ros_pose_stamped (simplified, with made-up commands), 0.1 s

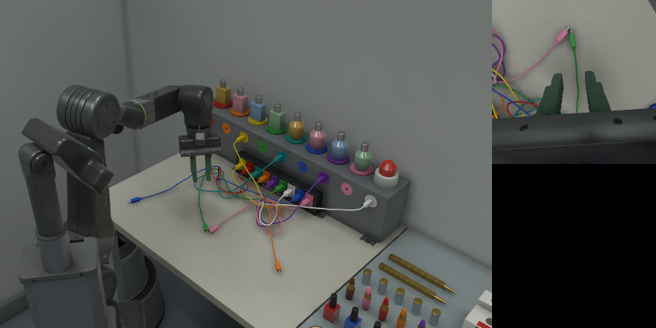R 334 -323 153, -21 -1 -98, -1 100 -1, 27. Base. Camera -969 -167 1068, 81 -18 -55, -20 -98 2
pose: {position: {x: 0.3336, y: -0.3229, z: 0.1526}, orientation: {x: 0.006, y: -0.995, z: 0.003, w: 0.103}}
gripper: {position: 0.0267}
base: {forward: 0.0000, left: 0.0000, turn_left: 0.000}

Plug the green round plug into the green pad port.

pose: {position: {x: 0.3297, y: -0.3227, z: 0.1197}, orientation: {x: 0.019, y: -0.985, z: 0.005, w: 0.172}}
gripper: {position: 0.0197}
base: {forward: 0.0002, left: -0.0002, turn_left: 0.000}
